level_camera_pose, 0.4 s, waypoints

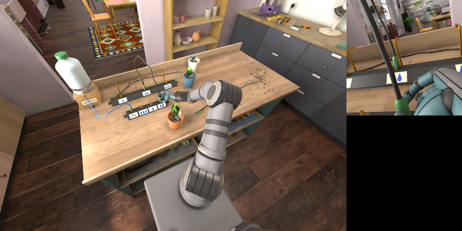R -91 594 585, -83 50 -24, -28 0 96, 3, tips 15 28 90, 16 48 92, 6 38 52. Base. Head -25 52. Camera 632, 0 79 61, 100 0 0
R477649396417550476472500596003t500500500i500500500m500500500 B500500500 E500500

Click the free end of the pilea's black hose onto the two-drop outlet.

R477649396417551476472500596006t500497500i499503500m500499501
